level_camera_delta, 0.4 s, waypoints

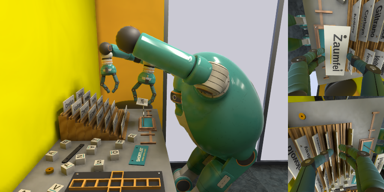R -193 250 1138, 10 99 -6, 100 -10 -2, 12, tips 0 -15 145, 12 14 147, -12 14 147. L -9 277 1015, -19 98 -2, -98 -19 5, 55, tips 0 36 146, 12 -36 147, -12 -35 147. Base. Camera 414, 0 24 97, 100 1 0

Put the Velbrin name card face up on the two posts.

R484526509507498527499t500501500i500500500m500500500 L521522502502494479499t500499500i500500500m500501500 B499499501
